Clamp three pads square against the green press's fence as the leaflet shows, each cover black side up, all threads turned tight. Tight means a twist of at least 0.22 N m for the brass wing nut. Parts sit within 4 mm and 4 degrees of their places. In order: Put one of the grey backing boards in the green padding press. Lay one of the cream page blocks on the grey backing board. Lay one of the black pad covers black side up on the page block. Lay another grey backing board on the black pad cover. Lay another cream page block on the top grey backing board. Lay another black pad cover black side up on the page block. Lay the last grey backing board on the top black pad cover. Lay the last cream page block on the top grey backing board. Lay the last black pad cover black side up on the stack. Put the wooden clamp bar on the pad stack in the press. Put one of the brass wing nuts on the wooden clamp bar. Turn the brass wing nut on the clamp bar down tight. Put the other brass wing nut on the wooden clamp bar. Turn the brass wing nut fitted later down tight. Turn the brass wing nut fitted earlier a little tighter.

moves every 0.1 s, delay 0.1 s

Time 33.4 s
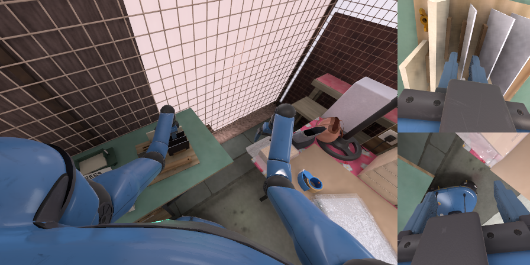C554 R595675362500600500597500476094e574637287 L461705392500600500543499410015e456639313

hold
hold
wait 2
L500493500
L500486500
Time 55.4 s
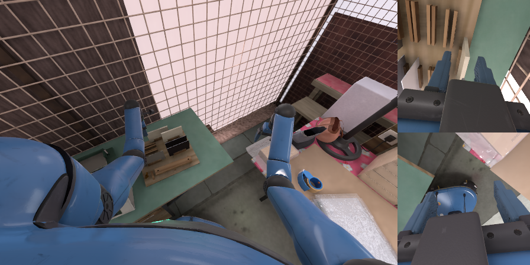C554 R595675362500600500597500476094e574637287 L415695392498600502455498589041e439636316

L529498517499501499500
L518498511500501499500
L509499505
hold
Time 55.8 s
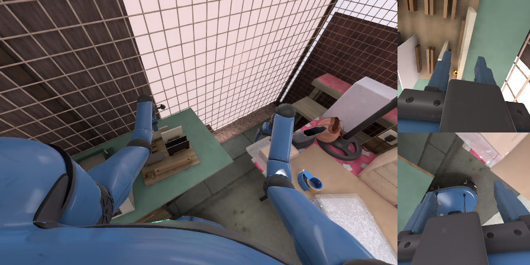C554 R595675361500600500597500476094e573637287 L431694402499600500457500590041e443629323

hold
hold
L499507500
L499515501500500499500
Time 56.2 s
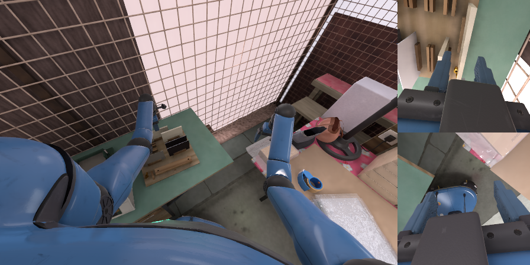C554 R595675362500600500597500476094e574637287 L432694403500600500457500590041e444629324

L499519501
L499520500
L500517499
L500511500
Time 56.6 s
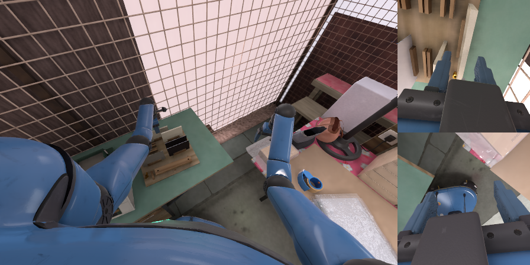C554 R595675362500600500597500476094e573637287 L432701403500600500457500590041e443627326

L500504500
hold
L500500499500499500460
hold
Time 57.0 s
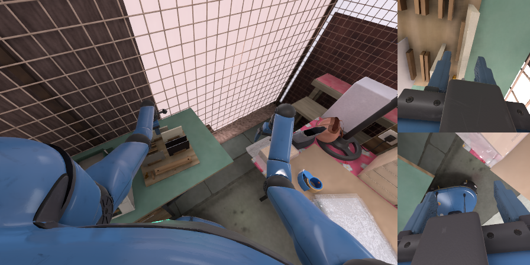C554 R595675362500600500597500476094e573637287 L432705403500600500457500590041e443626326

L500500500500500500500
hold
L500499500
hold
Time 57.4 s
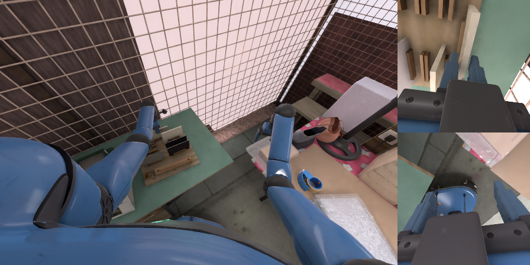C554 R595675362500600500597500476094e574637287 L432706403500600500456500590013e443626326

hold
hold
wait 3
L500494500
L500486500
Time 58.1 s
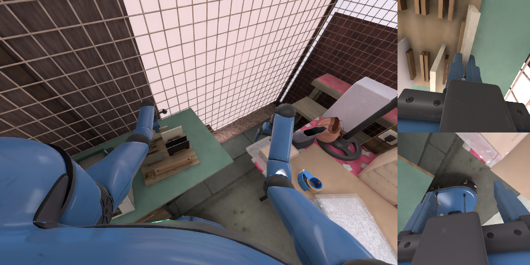C554 R595675362500600500597500476094e574637287 L432705403500600500456500590008e443626326

L500475500
L500465499
L500459499
L500457500
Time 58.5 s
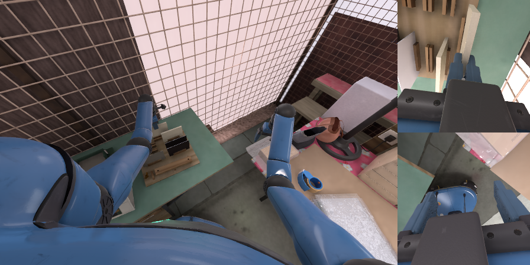C554 R595675362500600500597500476094e574637287 L432693403500600500456500590008e443629324

L500457500
L497460499
L485472493500500501500
L472484486501499501500
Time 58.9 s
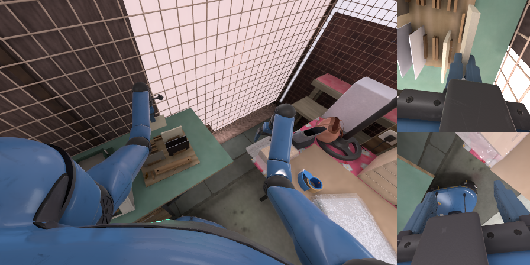C554 R595675362500600500597500476094e573637287 L430675402500600500457500590008e443629324

L462495481503499501500
L455501478503499502500
L452503477503499502500
L453502478503499502500
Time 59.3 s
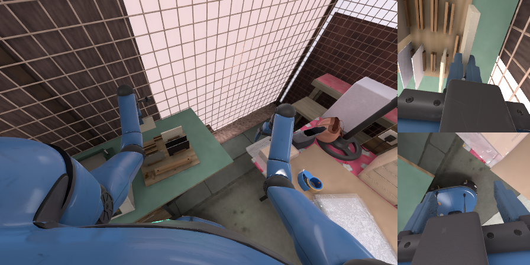C554 R595675362500600500597500476094e574637287 L413673394498600504455495589008e437633318

L454503478503499502500
L454503477503499502500
L453502477503498502500
L453502477503498502500
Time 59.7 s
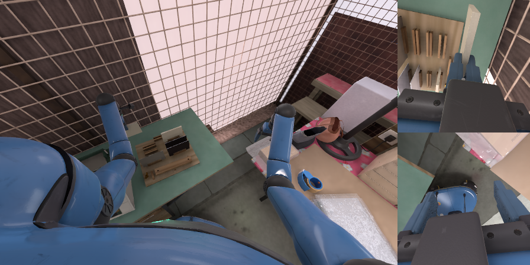C554 R595675362500600500597500476094e573637287 L391675384495599509454490588008e429637310

L453502477503499502500
L453503478503499502500
L453503478503499502500
L454502477503499502500
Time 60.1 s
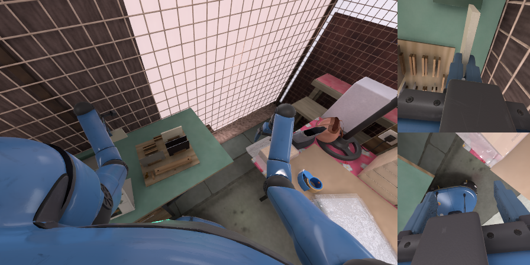C554 R595675362500600500597500476094e574637287 L370677374493599514452484587008e422639304

L454501477503499502500
L453502478503499502500
L453502477503498502500
L454503477503498502500
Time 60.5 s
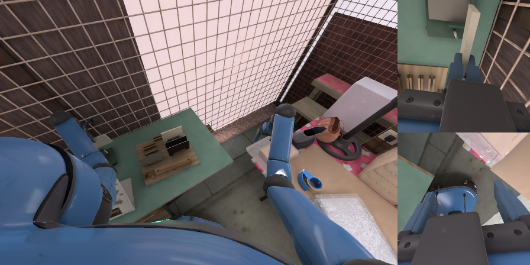C554 R595675362500600500597500476094e574637287 L349678364490598518452479585008e413637299

L458505480503499502500
L465508482502499502500
L478515489
L491522495501500501500
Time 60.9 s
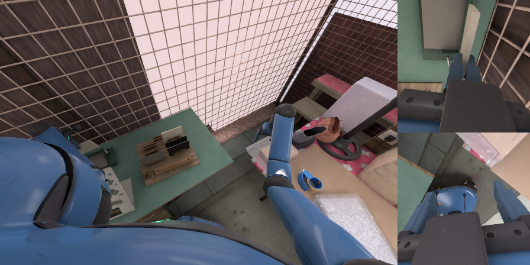C554 R595675362500600500597500476094e574637287 L332681356487597522450475583008e404633296

L498519499
L500512500
L500505500
hold
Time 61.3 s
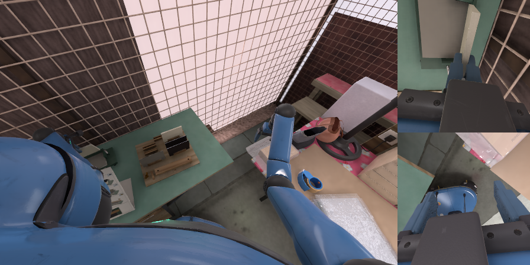C554 R595675361500600500597500476094e574637287 L331689355487597522451474583008e403633295

hold
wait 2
L501503500
L501508500500499500500
L500512500
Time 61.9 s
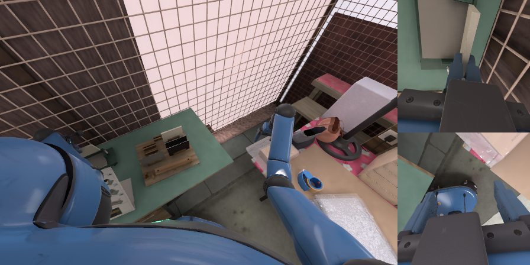C554 R595675362500600500597500476094e574637287 L331689355487597522451474583008e403633295

L499513501
L499513501
L500512501
L500508501
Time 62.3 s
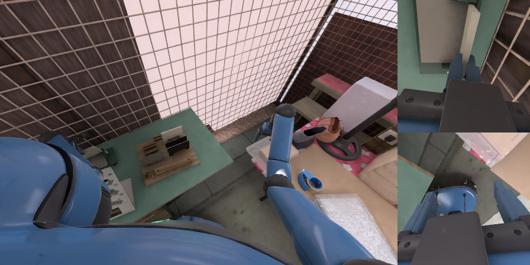C554 R595675362500600500597500476094e574637287 L331696355487597522450474583008e403633295

L500505501500500500540
L500502500500500500540
L500500499500500500540
L500499499500500500540
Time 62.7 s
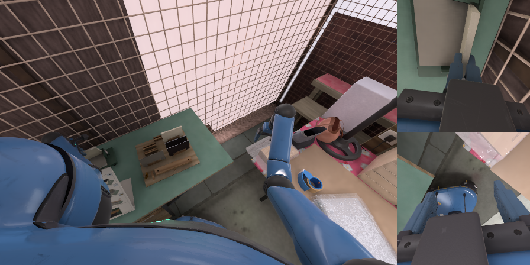C554 R595675362500600500597500476094e574637287 L330698356487597522450474583008e402632296

L500500499500500500540
L500500500500500500536
hold
hold
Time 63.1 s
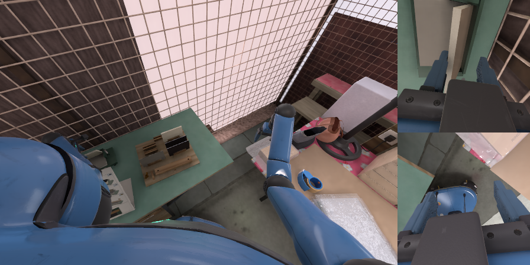C554 R595675362500600500597500476094e574637287 L330698356487597522450474583048e402632296

hold
hold
L501500499
L502502496499500500500
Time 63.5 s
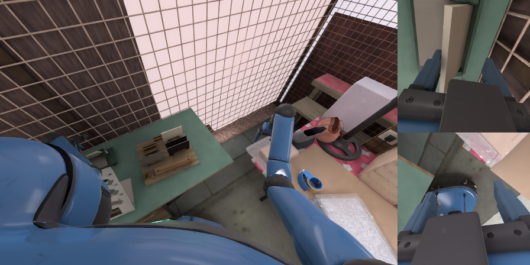C554 R595675362500600500597500476094e574637287 L330698356487597522450474583067e402632296

L504505493
L506509491498500499500
L507511489498500498500
L507514488498500498500
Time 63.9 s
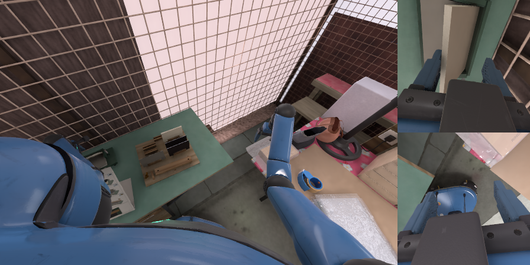C554 R595675362500600500597500476094e574637287 L332701353487597520450476583067e404634295

L507515489498500499500
L505514491498500499500
L504513493498500499500
L503513495498500499500
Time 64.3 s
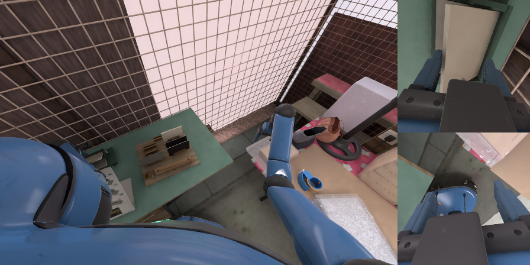C554 R595675362500600500597500476094e574637287 L335707348490598517449480584067e405636293

L503514496498500499500
L502511497498500499500
L501508499
L500508500
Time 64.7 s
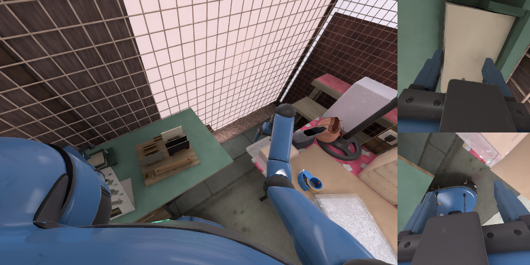C554 R595675362500600500597500476094e574637287 L336713346491599514449484584067e404635293

L501509499499500499500
L502505497
L502501496500500500500
L502500497
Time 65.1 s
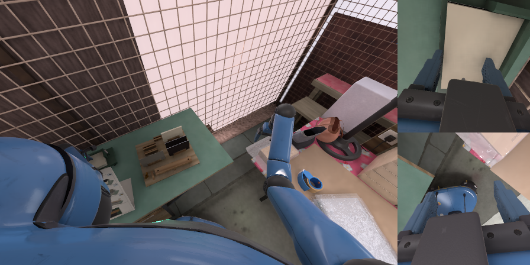C554 R595675362500600500597500476094e574637287 L337716346492599513449485585067e403633294

hold
hold
hold
L499493500
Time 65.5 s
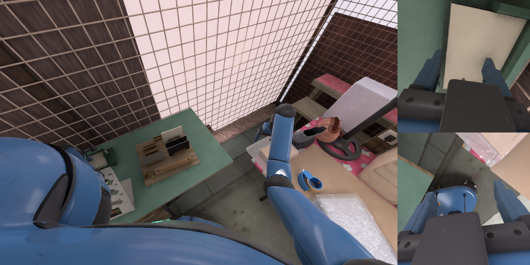C554 R595675362500600500597500476094e573637287 L337717345492599513449485585067e404635294

L500486500
L500475499
L501466499500500500467
L505463501
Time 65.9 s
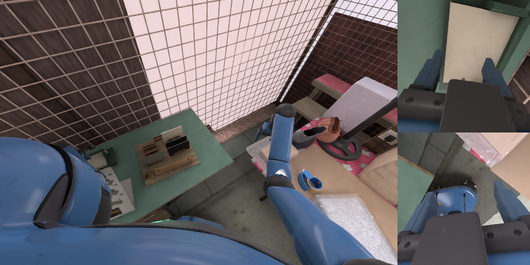C554 R595675362500600500597500476094e574637287 L337710345492599513449485585067e406636292

L511466503
L525478507499501499500
L539490512
L547497514498501499500
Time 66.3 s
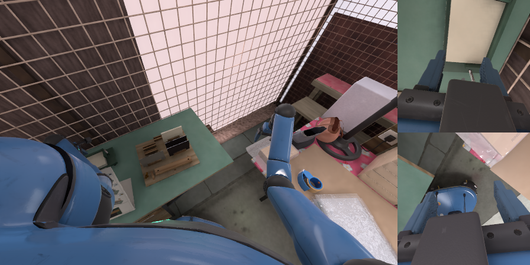C554 R595675362500600500597500476094e574637288 L343696347492599513449485585051e411640291

L550499515498501499500
L551499515498501499500
L551499515498501498500
L551500515
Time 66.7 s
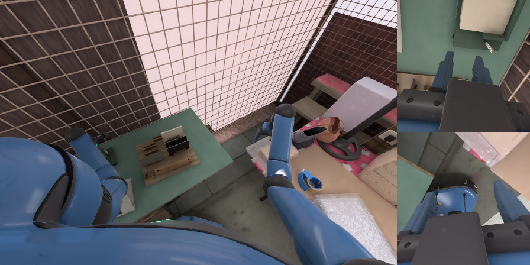C554 R595675362500600500597500476094e573637287 L364695353493599510451487586034e423646290

L551500515499501499500
L551500515498501499500
L551499515498501498500
L551499515499501498500
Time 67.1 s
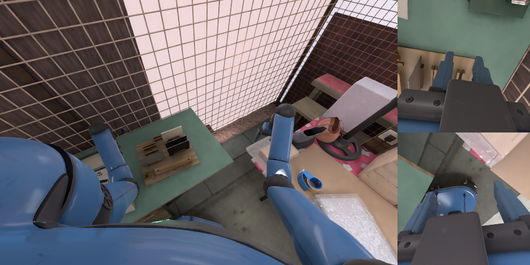C554 R595675362500600500597500476094e574637287 L387695360494600508452490587034e434650289

L550499515499502499500
L550500515498502499500
L551500515
L551499515499501498500
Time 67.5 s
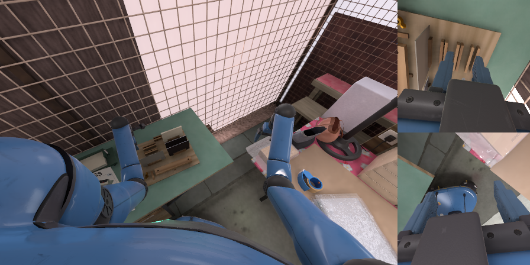C554 R595675362500600500597500476094e573637287 L410695367496600506453493588034e441651290

L550499515498501498500
L550499516
L551499515499501499500
L551499515499502498500
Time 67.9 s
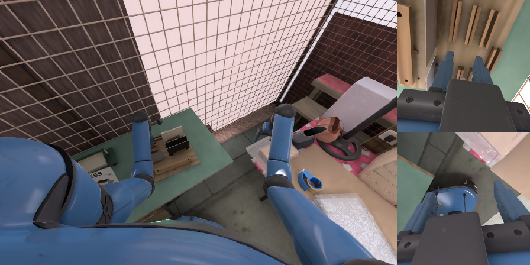C554 R595675362500600500597500476094e574637287 L433695374497600503454496589034e447650294

L550499515499501498500
L548499514499501499500
L544499513499501499500
L533499510499501499500
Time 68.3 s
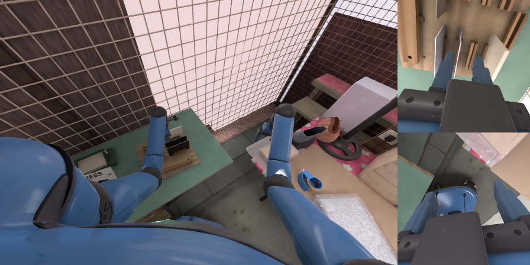C554 R595675362500600500597500476094e573637287 L455694380499600501456498590034e454647300

L520499506
L509499503
L502499500500500499500
hold
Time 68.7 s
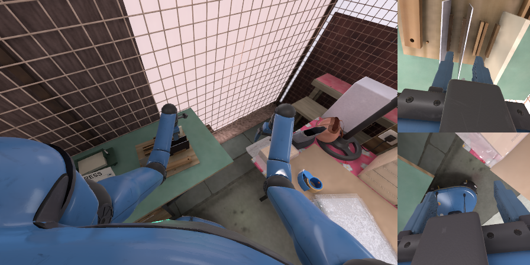C554 R595675362500600500597500476094e573637287 L465694383499600500457500590034e458645304

hold
L500507500
L500515500
L500520500
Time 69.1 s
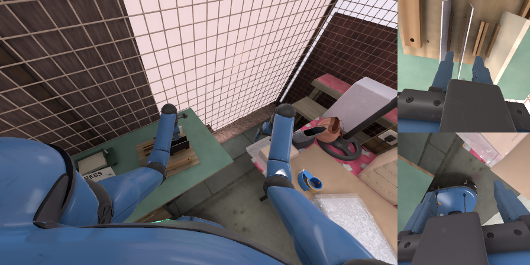C554 R595675362500600500597500476094e574637287 L466694383500600500457500590034e458645304

L499521500
L499517499
L500511499
L500506500
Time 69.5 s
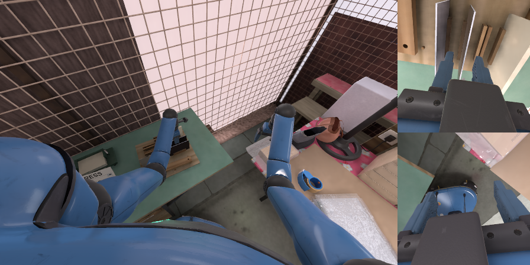C554 R595675362500600500597500476094e573637287 L465703383500600500457500590034e457645304

hold
L500499500
L500499500500500500466
hold
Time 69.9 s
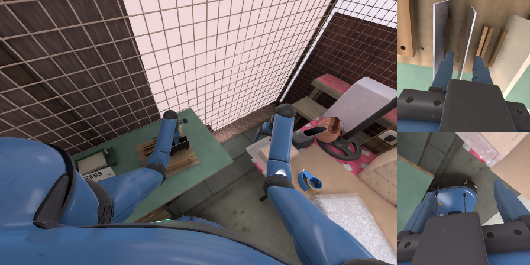C554 R595675362500600500597500476094e573637287 L465706383500600500457500590034e457645304

hold
hold
hold
hold
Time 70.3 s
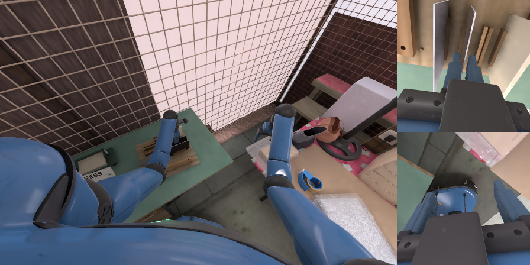C554 R595675362500600500597500476094e574637287 L465705383500600500457500590013e458645304

hold
hold
L500494499
L500486499
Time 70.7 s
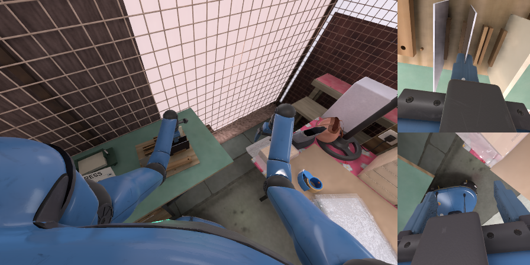C554 R595675362500600500597500476094e573637287 L465705383500600500457500590001e457645304

L500475500
L500465500
L500459500
L500458500500500500500
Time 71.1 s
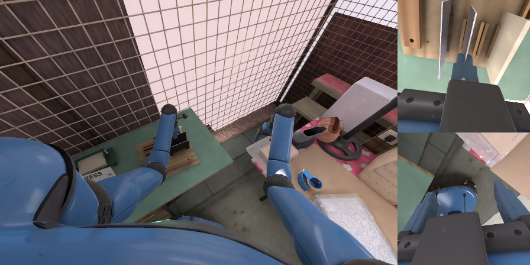C554 R595675362500600500597500476094e574637287 L465693383500600500457500590001e458645304

L500457501504500500500
L497460501508502500500
L482472498508511501500
L466486494506521504500
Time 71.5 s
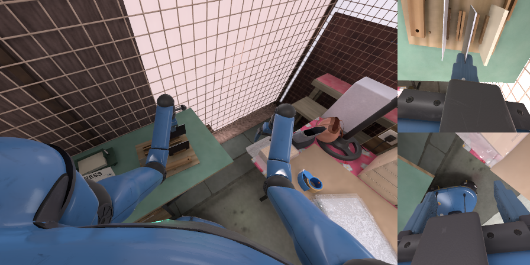C554 R595675362500600500597500476094e573637287 L464675383500600509460492591001e457645304

L455496491503528507500
L449501490501532508500
L448503489499533508500
L448503488497533508500
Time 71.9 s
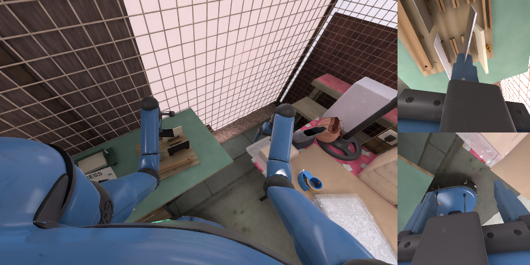C554 R595675362500600500597500476094e574637287 L444673380496599514504486599001e452648299

L448503488496534507500
L449503488495534506500
L449502488495533505500
L448502488496533504500
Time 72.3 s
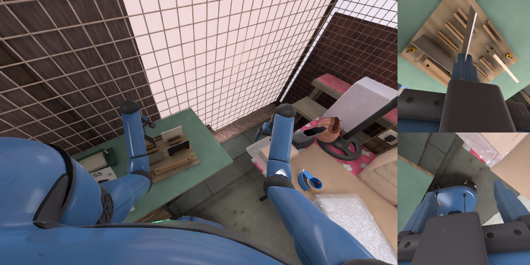C554 R595675362500600500597500476094e573637287 L423675375493599511548493588001e444648297

L449503488497534504500
L449502489498534504500
L449502489498533505500
L448502489499533506500
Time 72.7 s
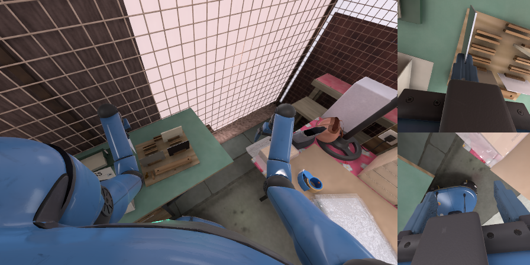C554 R595675362500600500597500476094e574637287 L397676369493599511588501547001e436647296

L449502489499534506500
L448502489499534507500
L448502489499533508500
L449502489499533508500
